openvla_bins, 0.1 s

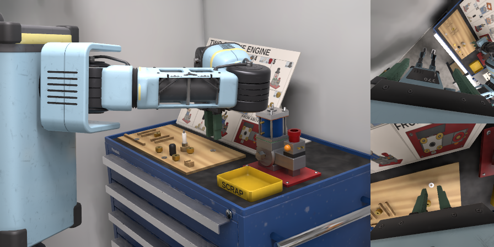R 78 28 1607, 5 96 29, 55 21 -81, 25. L -300 -371 1547, 6 95 30, 93 6 -37, 110. Base. Camera 558, -6 -95 -29

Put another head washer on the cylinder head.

128 132 129 128 128 128 58 128 128 128 128 128 128 255 128 128 128
